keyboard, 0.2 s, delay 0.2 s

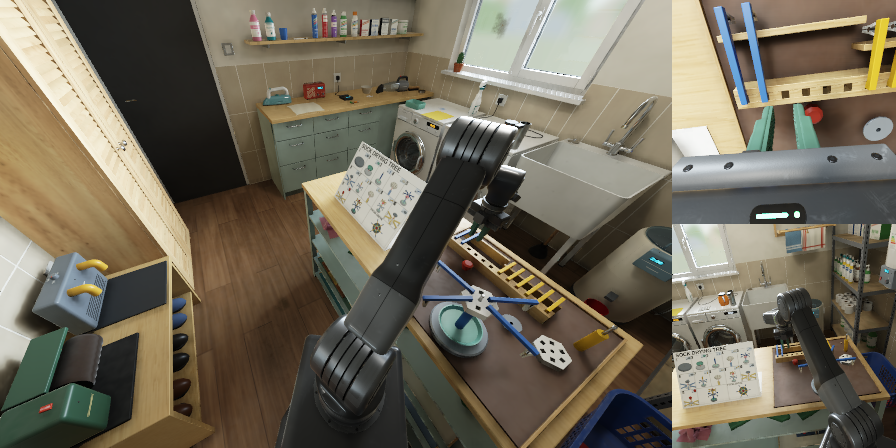R 499 593 585, 0 100 -1, 44 -1 -90, 21. Base. Camera 712, 0 68 74, 100 0 0

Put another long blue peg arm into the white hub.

> d2 f10 w8
